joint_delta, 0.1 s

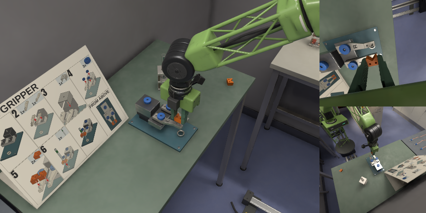R joints -4 48 77 0 55 -72, 1003 58 99, -1 -1 -100, -97 24 0, 25. Torso joints 623. Base. Camera 821 671 844, 26 -63 -73, -93 -36 -1

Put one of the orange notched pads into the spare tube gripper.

R500500502504496492475 B500500500
